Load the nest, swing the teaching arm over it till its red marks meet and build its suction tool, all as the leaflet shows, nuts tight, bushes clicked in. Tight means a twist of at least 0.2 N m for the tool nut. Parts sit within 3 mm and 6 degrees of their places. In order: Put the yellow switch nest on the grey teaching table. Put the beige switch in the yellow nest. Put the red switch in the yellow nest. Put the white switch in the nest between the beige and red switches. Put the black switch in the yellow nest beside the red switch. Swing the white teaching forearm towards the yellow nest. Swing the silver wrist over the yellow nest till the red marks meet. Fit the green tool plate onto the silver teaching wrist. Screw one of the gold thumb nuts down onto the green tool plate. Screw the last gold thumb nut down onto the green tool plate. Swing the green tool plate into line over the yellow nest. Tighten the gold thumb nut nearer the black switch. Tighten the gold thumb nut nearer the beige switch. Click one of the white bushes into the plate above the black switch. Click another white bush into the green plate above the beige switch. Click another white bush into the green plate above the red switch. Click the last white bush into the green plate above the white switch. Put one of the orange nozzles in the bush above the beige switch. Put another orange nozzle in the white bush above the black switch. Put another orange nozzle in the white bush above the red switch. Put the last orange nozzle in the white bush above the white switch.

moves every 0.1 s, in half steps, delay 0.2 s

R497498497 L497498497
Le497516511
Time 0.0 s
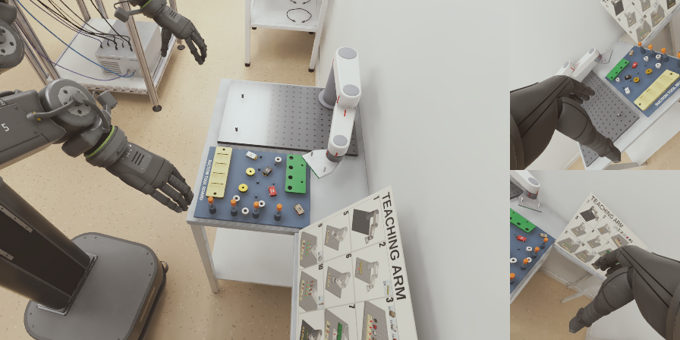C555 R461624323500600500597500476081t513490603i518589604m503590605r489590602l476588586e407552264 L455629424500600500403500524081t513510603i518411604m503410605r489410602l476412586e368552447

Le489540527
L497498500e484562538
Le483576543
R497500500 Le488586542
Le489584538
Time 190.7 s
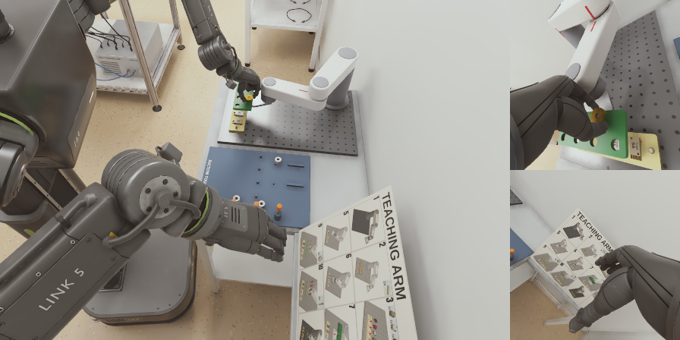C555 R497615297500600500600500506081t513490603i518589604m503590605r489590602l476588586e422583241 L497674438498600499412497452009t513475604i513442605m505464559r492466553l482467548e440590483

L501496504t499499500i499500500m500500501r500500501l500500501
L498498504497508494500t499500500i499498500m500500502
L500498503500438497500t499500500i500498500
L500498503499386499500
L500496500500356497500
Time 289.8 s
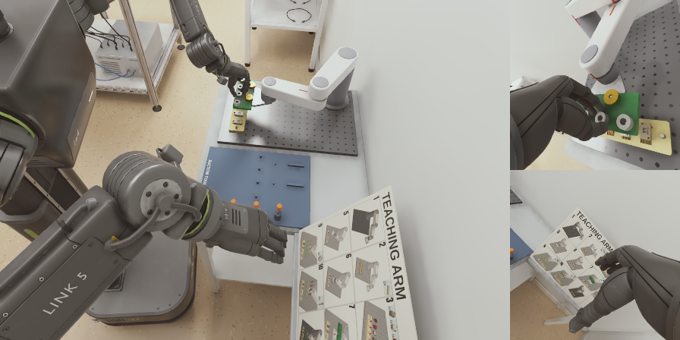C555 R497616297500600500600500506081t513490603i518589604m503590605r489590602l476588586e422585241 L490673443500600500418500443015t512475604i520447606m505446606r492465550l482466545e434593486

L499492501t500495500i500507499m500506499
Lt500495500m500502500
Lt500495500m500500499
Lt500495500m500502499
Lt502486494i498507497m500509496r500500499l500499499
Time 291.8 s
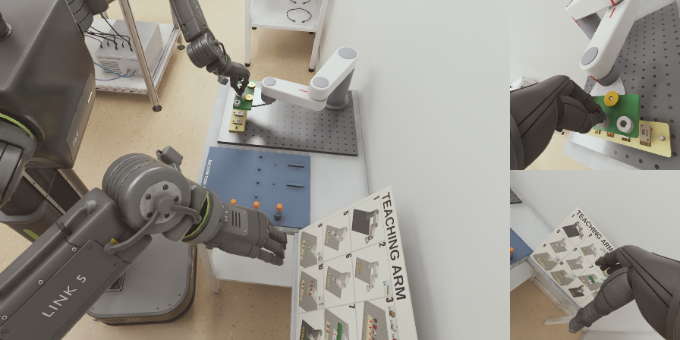C555 R497616296500600500600500505081t513490603i518589604m503590605r489590602l476588586e422585241 L490673443501600500418501443000t512460602i518463604m506459604r492465549l482465544e434594486

hold
L496496501t504476485i497511494m498511493l500499499
L496486501t502483491i499506497m498507496r500499498l500499498
L496478501t500492495i500503499m498503498
L497480500t499501499i502498501m500499501r500499498
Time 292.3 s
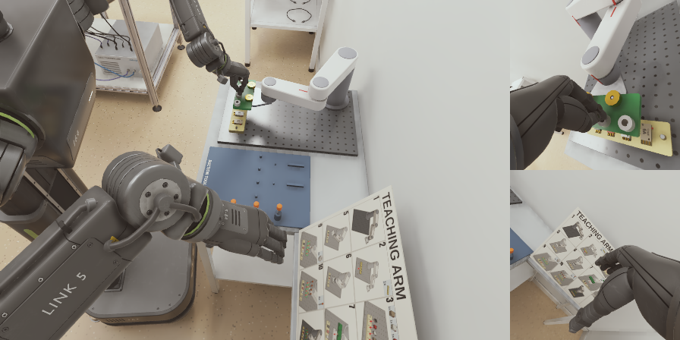C555 R497616297500600500600500505081t513490603i518589604m503590605r489590602l476588586e422585241 L490673443501600500418501443000t512459602i519462604m505459604r491464547l482465543e434594487

Lt499506501i501496501m501497502r499500500l500500501
Lt498505501r500501502l501501502
Lr500502504l501501503
Ll501501503
L499498501r500501503l500501502
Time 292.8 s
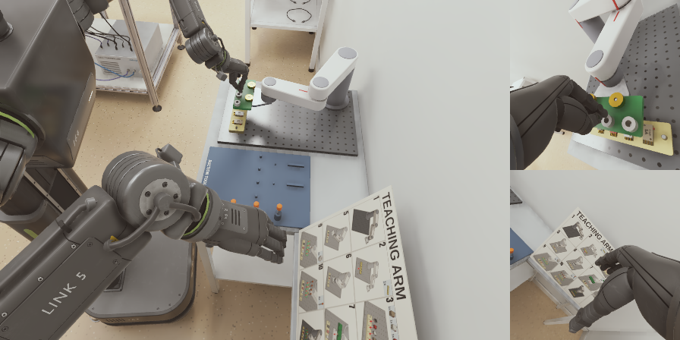C555 R497615297500600500600500506081t513490603i518589604m503590605r489590602l476588586e422585241 L490670443501600500417501443000t512460601i521461605m504459604r491464547l482465543e432593487

L499494501
R497500503 L499492501l500501501
R496500504 L499492501499502501500t497503501
L500492503499504501500i502497501
L500494506500508500500t497511502i503491502m500491503r500500501l501500501
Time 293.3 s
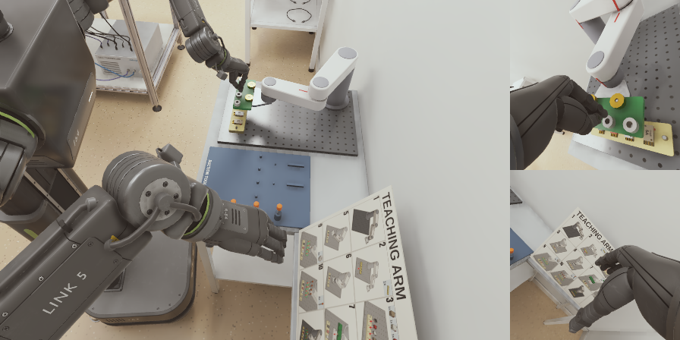C555 R497616297500600500600500505081t513490603i518589604m503590605r489590602l476588586e422585241 L490670443501600500418501443000t512460601i521461605m504459604r492465550l482466545e432593487

L500494508500510500500t496528504i505476504m499475505r500501502
L500494511500512500500t497542503i503460502m499465504r500502503l500500503
L501492513500514500500t500536500i502463499m501470500r500501503
L502490514500516500500t501521498i498477498m501480497
L504490516500518500500t501508499i497491498l500500501e470510512
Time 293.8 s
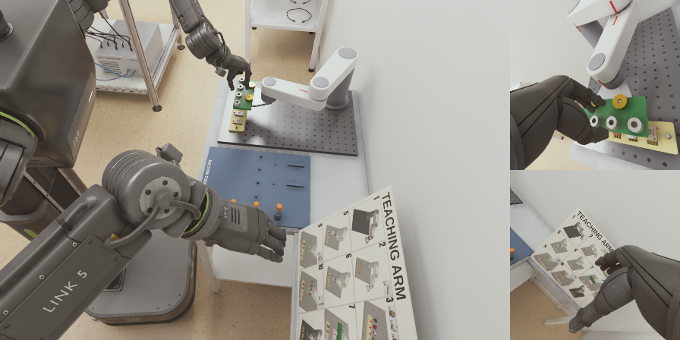C555 R497616297500600500600500505081t513490603i518589604m503590605r489590602l476588586e422585241 L490669445500600500415500448032t509483605i525441609m503437609r492466552l482467547e430593489

L504490516500518500500t501502500i497496499m501496498r500500501e467514515
L504490516500518500500i498498499
L504490516500518500500t501500501
L502492514501518499500i499498499l501500501
L502492514501518499500t501500500e473512512
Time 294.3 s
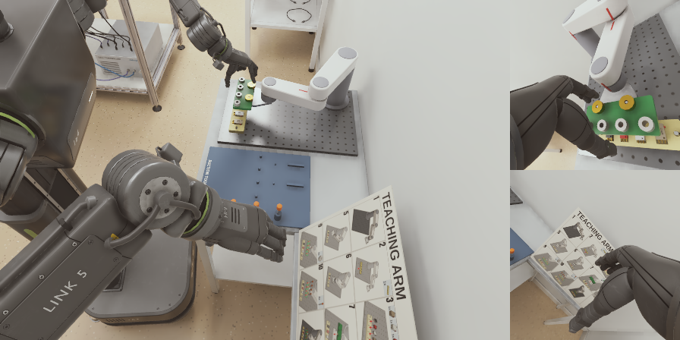C555 R497616297500600500600500506081t513490603i518589604m503590605r489590602l476588586e422585241 L491667448500600500409500460072t511504604i521420607m505418605r492467555l482467549e423594491

L502494514499518499500t502499500i499497498m501501500
L502496517499518499500i499497498
L502498517500516500500i500497498
L504498516500516500500i500497498
L504500516500518500500i500497498
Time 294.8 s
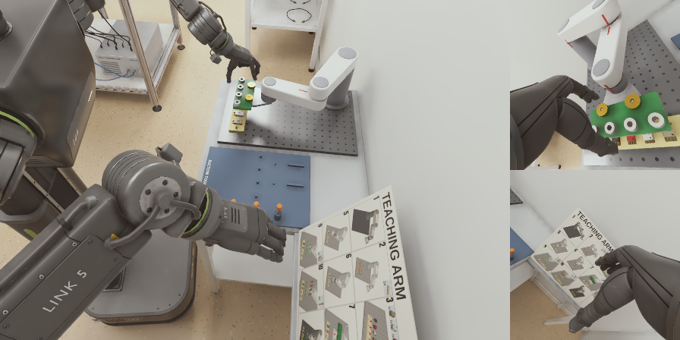C555 R497616297500600500600500505081t513490603i518589604m503590605r489590602l476588586e422585241 L492666451500600500404500471070t513503604i520422607m506418605r492467555l482467550e418596493

L504502516500518500500i500496498
L502504514500518500500i500496498
L502506514500518500500i501496498
L504508516500518500500i501497498
L504510516499518499500i501497498
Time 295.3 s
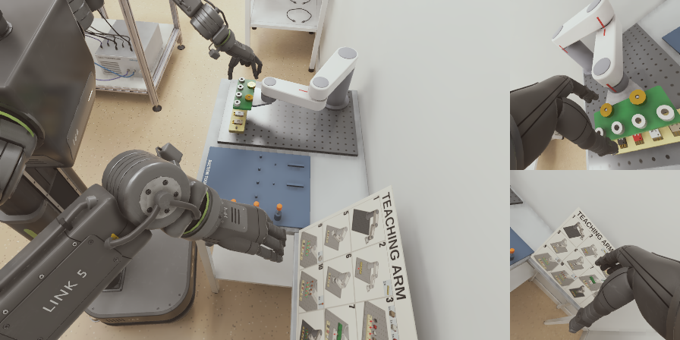C555 R497616297500600500600500506081t513490603i518589604m503590605r489590602l476588586e422585241 L493666454500600500401500484070t513503604i519422607m506418605r492467555l482467550e414596494

L502512514499516499500i500497498
L502512514500516497500i500496498
R497498500 L502512514501518499500i500496498
L504514516500518500500i500496498
L504516516500518500500i500496498
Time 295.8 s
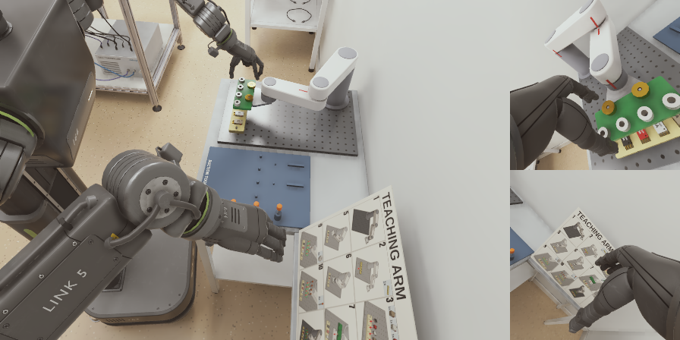C555 R497616297500600500600500506081t513490603i518589604m503590605r489590602l476588586e422585241 L494668457500600500400500494070t513503604i520422607m506418605r492467555l482467550e412597495

L502520514500516500500i500496498
L501524513500516500500i501497498
L500526511500512500500i501497498e503510497
L500528508500510500500i501497498e506514497
L500524506i500496498
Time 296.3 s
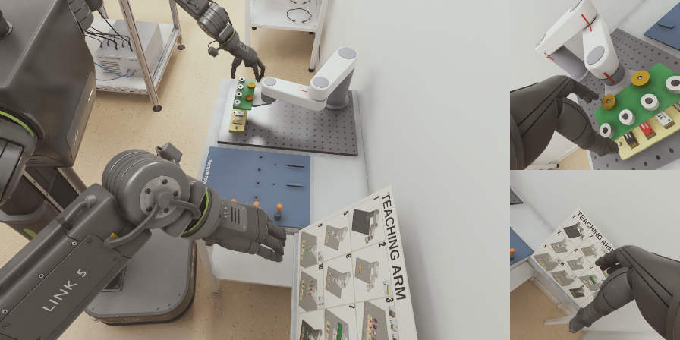C555 R497616297500600500600500506081t513490603i518589604m503590605r489590602l476588586e422585241 L495673460500600500400500508070t513503604i520422607m506418605r492467555l482467550e412597495

L500522503i500496498
L500516500i500496498
L499512499i500496498
Li500497498
Li500497498
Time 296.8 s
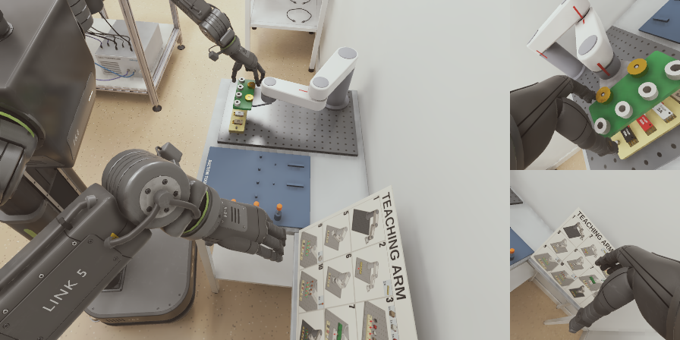C555 R497616297500600500600500506081t513490603i518589604m503590605r489590602l476588586e422585241 L496677461500600500401500511070t513503604i520422607m506419605r492467555l482467550e413599494

Li500497498
Li501496498
Li501496498
Li501496498
Li500496498
Li500496498
L496500498t500494500i500495498m500504500
Lt500488500i500501498m500510500
Lt500487500i500503498m500512500
Lt500488500m500512500
Lt499500500i500506499m499500500
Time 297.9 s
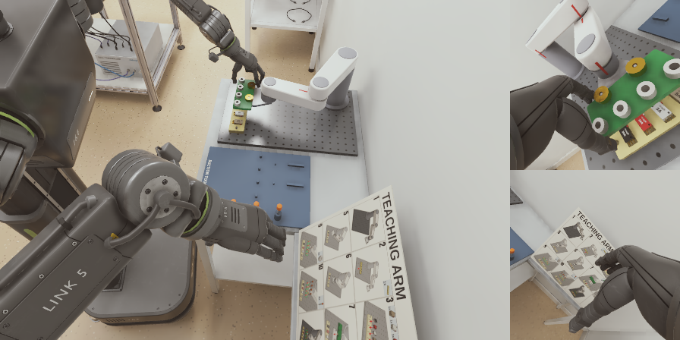C555 R497616297500600500600500506081t513490603i518589604m503590605r489590602l476588586e422585241 L496678461500600500401500511064t513498604i520421607m506423605r492467555l482467550e413600494

Lt500501500i500511500
Lt500487500i500504501m500506499r500499500l500500499
Lt502471496i500509500m500514497r500500498l500500498
L497498500t503458488i499516498m500520495
Li499517498r500500497l500500498
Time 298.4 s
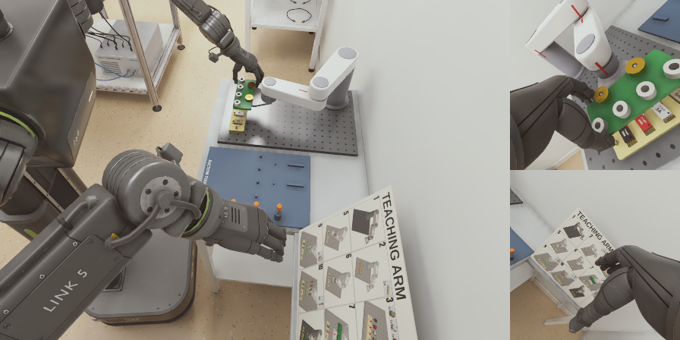C555 R497616297500600500600500505081t513490603i518589604m503590605r489590602l476588586e422585241 L496678460500600500401500511055t513495604i520428606m505427605r492467555l482467550e413600494

Lt503460488i499519498m499521495l500500498
L499498499500504500500r500500498
L497498497500508500500r500500498l501500498
L496498498500512500500
L494498497500514500500r500500498l500499498
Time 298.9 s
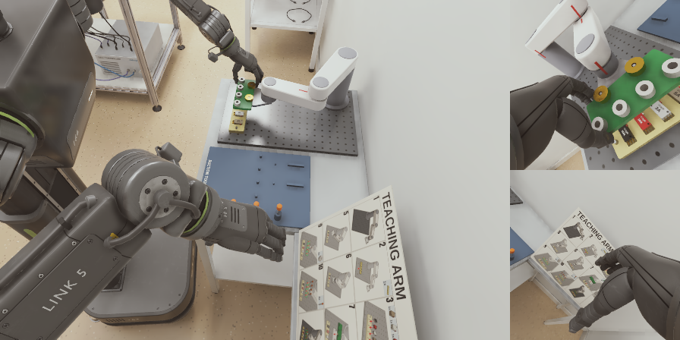C555 R497616297500600500600500506081t513490603i518589604m503590605r489590602l476588586e422585241 L495678461500600500401500512052t513492605i520427606m505427605r492467552l482467547e413600494

L494498497501512499500
L493498496500510500500
Lr500499498l500500498
L494498494500504500500
L496498496t499462489l500499499
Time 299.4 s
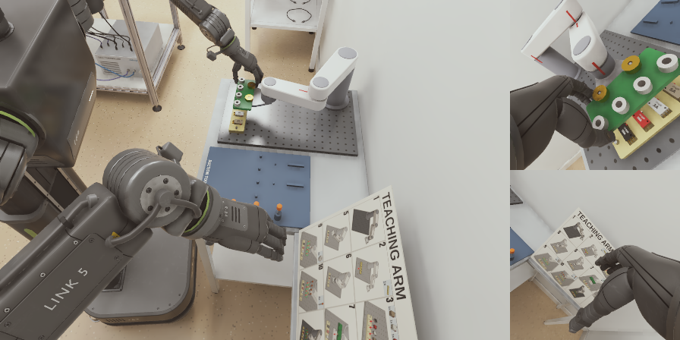C555 R497616297500600500600500505081t513490603i518589604m503590605r489590602l476588586e422585241 L495678461500600500402500519052t516491605i519426606m504427605r492467549l482466544e412599495

hold
Lm501521495r499499499
L499498499500500500500t498462488
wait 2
Lt497462488r500499500
Lt498464490i500519498m500520495
